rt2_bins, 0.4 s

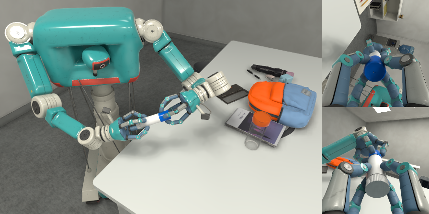R 464 209 178, 7 94 34, 84 13 -54, 24, tips 0 -18 122, 20 0 122, 0 20 122, -18 0 121. L 467 278 203, 24 -90 -37, 83 -1 56, 27, tips 0 20 121, 21 0 121, 0 -20 122, -19 0 121. Camera 1018 191 678, -78 10 -62, 13 99 0

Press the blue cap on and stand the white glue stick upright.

0 128 127 128 128 128 128 204 128 102 146 162 128 156 128 162 155 95 128 154 128 128 128 128 128 128 230 128 128 128 128 128 128 128 128 128 128 128 128
